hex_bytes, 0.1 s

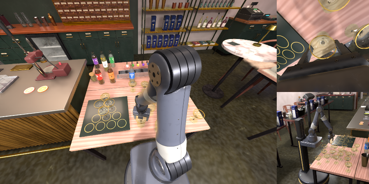R 21 660 329, 0 100 0, 98 0 -17, 79. Base. Head -7 48. Camera 777, 0 74 67, 100 0 0

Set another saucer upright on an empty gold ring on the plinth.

7FB78272D8008018264C1800800800800800
